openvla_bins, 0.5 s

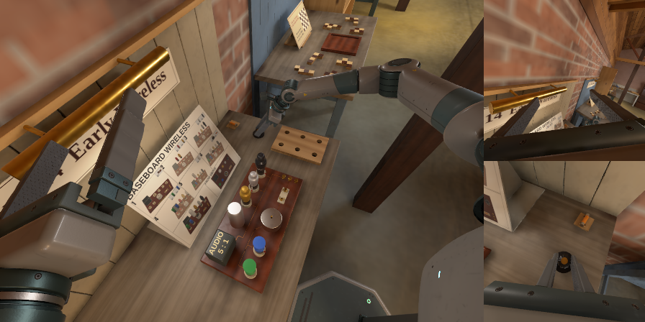R 77 -143 1060, -42 48 77, 15 -80 58, 31. L -180 -38 270, -12 -75 65, 87 -39 -29, 128. Base. Camera 800, -7 -59 -81

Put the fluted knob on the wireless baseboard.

127 115 102 127 121 119 42 128 128 128 128 128 128 255 128 128 128
